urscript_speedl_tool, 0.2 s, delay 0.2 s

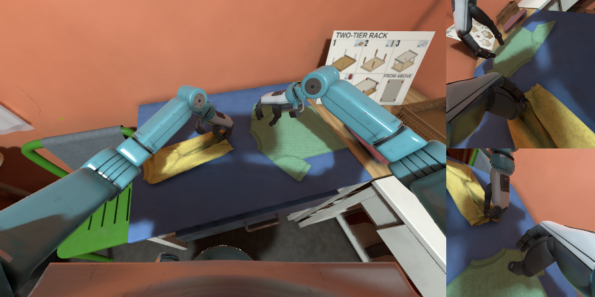R 160 432 436, 0 100 0, -71 0 71, 35, tips 15 22 124, 21 72 126, 4 72 126. L -9 504 404, -11 99 -5, -92 -12 -38, 0, tips 15 -48 121, 22 -57 125, 5 -54 123. Base. Head 0 55. Camera 1315, 0 82 57, 100 0 0

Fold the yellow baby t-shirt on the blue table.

speedl(in_tool([0.000, 0.000, 0.000, 0.00, 0.00, 0.00]), a=5) # right
rq_move(163) # right
set_thumb([0.000, 0.000, 0.000]) # right
set_index([0.000, 0.000, 0.000]) # right
set_middle([0.000, 0.000, 0.000]) # right
speedl(in_tool([0.000, -0.010, -0.012, -0.09, -0.03, -0.01]), a=5) # left
rq_move(215) # left
set_thumb([-0.011, 0.110, 0.038]) # left
set_index([0.008, -0.080, 0.025]) # left
set_middle([-0.001, -0.049, 0.015]) # left
set_base([0.000, 0.000, 0.00])
set_head([0.00, 0.00])
